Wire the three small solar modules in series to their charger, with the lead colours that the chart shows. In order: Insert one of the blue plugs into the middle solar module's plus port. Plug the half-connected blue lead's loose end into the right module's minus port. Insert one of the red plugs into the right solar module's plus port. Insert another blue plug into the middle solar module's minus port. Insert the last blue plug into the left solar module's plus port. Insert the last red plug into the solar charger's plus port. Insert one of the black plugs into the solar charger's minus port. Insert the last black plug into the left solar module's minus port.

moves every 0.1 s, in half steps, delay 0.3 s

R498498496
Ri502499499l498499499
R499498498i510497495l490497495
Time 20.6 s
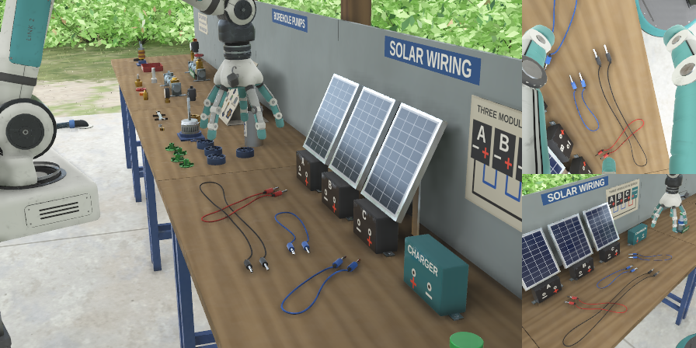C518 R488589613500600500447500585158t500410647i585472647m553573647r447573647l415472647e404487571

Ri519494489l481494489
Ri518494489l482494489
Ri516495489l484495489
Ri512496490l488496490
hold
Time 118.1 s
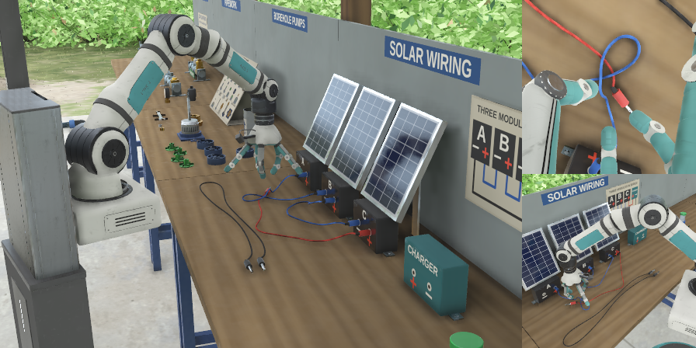C518 R499659745499600493521507597047t500468646i611464631m519525647r481525646l387464629e444546681

R498530496t500502499i500500499m499498499r501498499l501500501
R499516498t500500501i501500499m500499500r500500501l500501500
R499506498t500503500m498497500r502497500
R498504496t500503501m498497501r504495501
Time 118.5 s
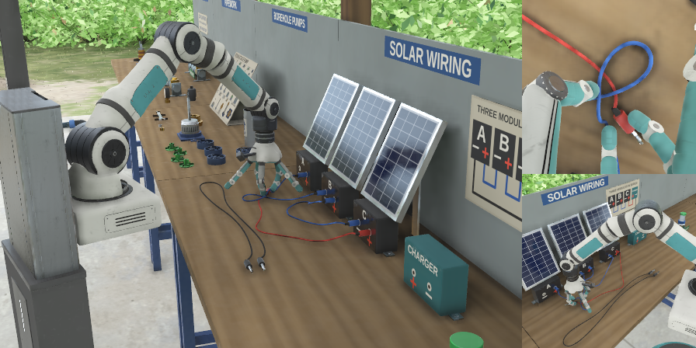C518 R499673744498600494521507598044t500470646i612464630m517524646r482525646l387463629e447551683

R497506495t500505500r502498501
Rt500504500m497496500r499501500l498499498
Rt500505500m497496500r499502500
Rt500502499m498498499r502497500
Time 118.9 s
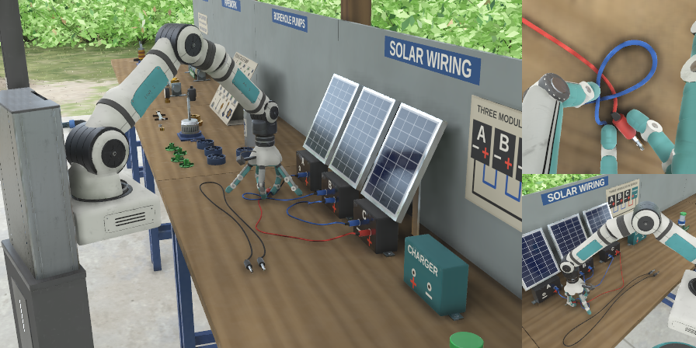C518 R499675744499600494521506598040t500472646i610464631m516522646r483523646l389465631e448552684

Rt500505498i499500500m497496498r505494499l500499500
R497504495t500508496i496501503m496494496r507491498l504501503
R497506495t500508496i494502505m496494497r507491497l507502506
R495506496i495502504
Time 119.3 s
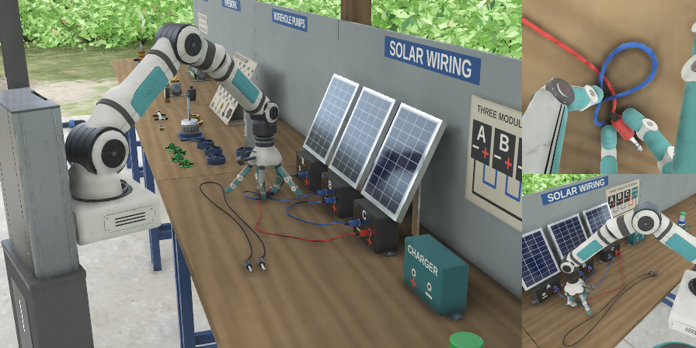C518 R499675744499600494521506598034t500477647i611464631m514519647r483523646l389464631e448552684

Ri497501502l506502505
Ri498501501l505502504
Rm497499499
Rl503501502
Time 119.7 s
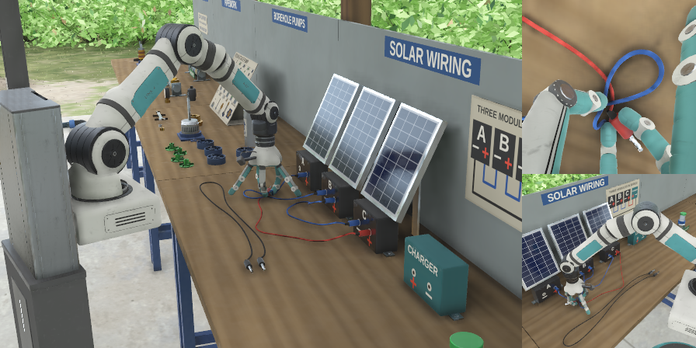C518 R500675745499600495521505598023t500484643i602467638m512513644r485519645l394466636e448552684

Rt500501500i503499498
R496504493t500499501m498500500r505496499
R496500493m499501500r504497499l501500501
R496492493l502501501
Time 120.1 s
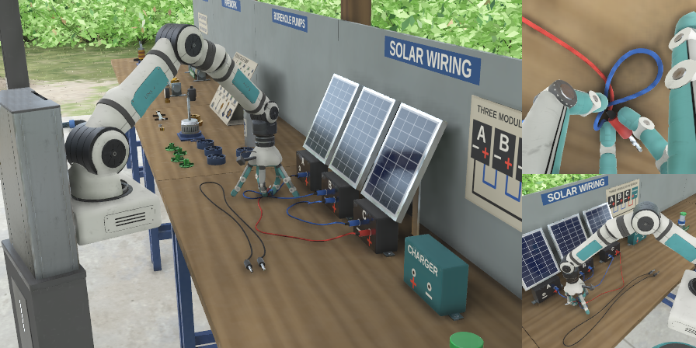C518 R500675745499600495521505598022t500484642i596469643m511513644r485519645l399467639e448552684

R496480493t500499501i503499498
R498460496i504499497l500500499
R499446498m498501500r503498499l501500500
R499450498i504499497l502500501
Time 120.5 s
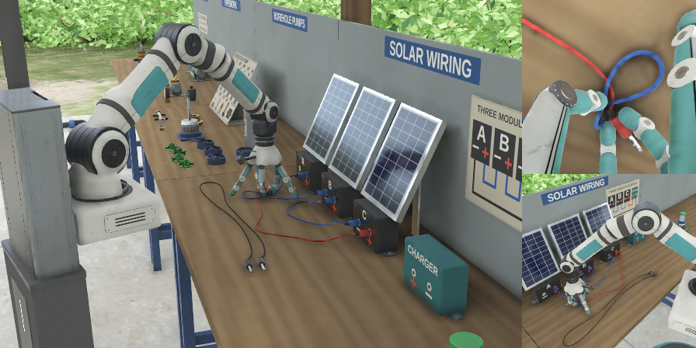C518 R499674744499600494521506598023t500483643i597469642m512514645r485518646l402468641e448552684

R501460497i504498497l503501502
R501478497l502501501
Ri504498497l500501500
R498498496i504499497l499500499
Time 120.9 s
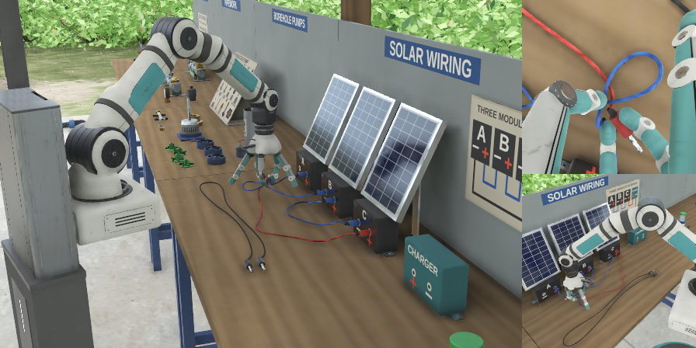C518 R499666744499600494521506598023t500482644i598469641m512514645r486517646l403468641e445547681

Rt500498503i512496489m501501502r499501502l482494487
Rt500500502m500499502r501499502
hold
Rt500500499i504499496m501500500r500500499
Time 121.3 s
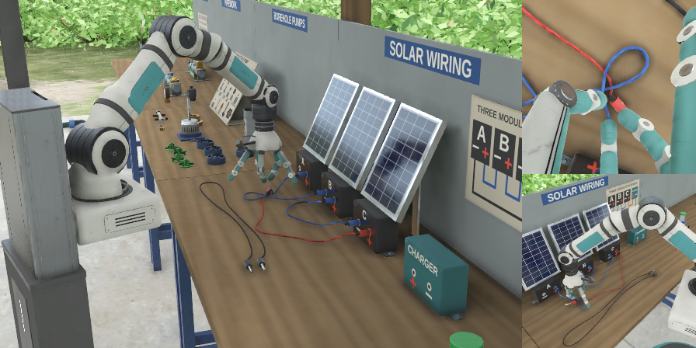C518 R499663744498600494521506598021t500482644i601467639m510515645r488516645l405469642e445546681

R499492498t500497500m502503500r498502500
R499482498t500491501m505507500r495506500
R500472500t500488501m507510501r494509501
R501466502t500489500m506509500r494508500
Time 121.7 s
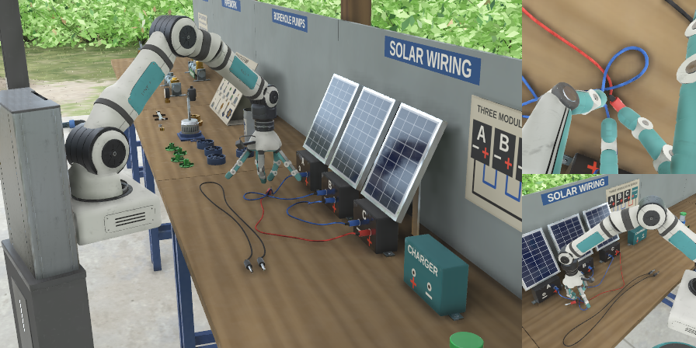C518 R499663744498600494521507598021t500482646i607465634m511515646r488516646l388464630e445546681

R501466502
R500472500500498500500r498503500
R499484498
hold
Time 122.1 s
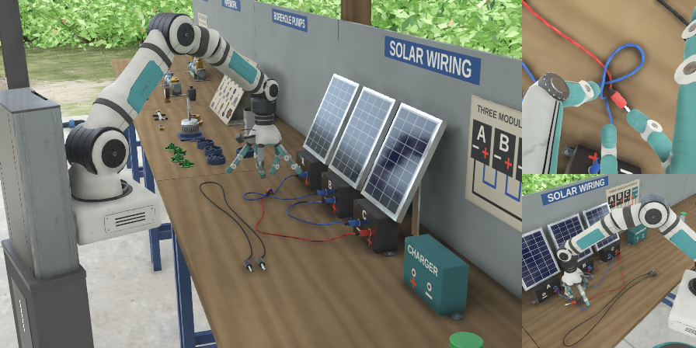C518 R499658745498600494521507598041t500471647i606466636m517523647r483523647l387464630e444545680

hold
R501510497
R502526495500498500500
R502546492500496500500
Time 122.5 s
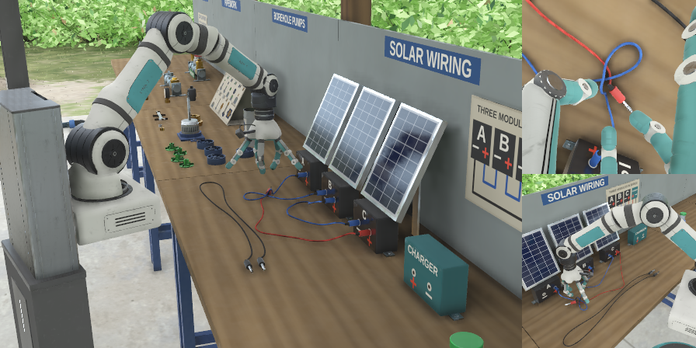C518 R499655745498600494520507598048t500468646i606466636m519526646r481526647l387464630e443544679

R504560491500494500500t500501500i507498493m499499500r501499500
R505562493499494498500t500502499i507498494r501498499
R503558494t500505498i504498496m497496498r503496498l502501502
R502546495500498500500t500502500i505498495m499498500r502498500l500500499
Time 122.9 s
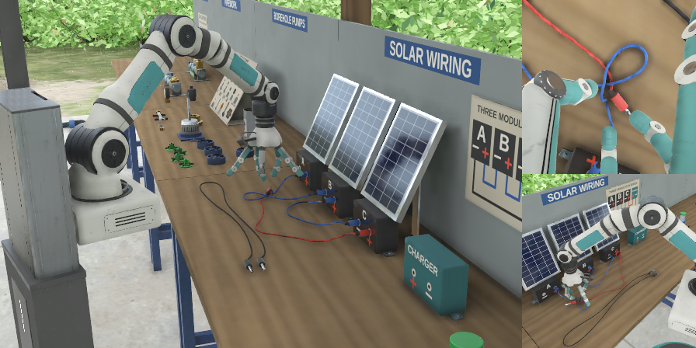C518 R500660744498600493519507598048t500468646i606466636m519526646r481526647l387464630e445546680

R500530496t500499500m500499500r500500501
R501514497t500501500i500500499m499498500r501498500l501500500
R499506498t500501501i502500499m499499501r501499501l498499499
Rt500505501m498497501r502497501
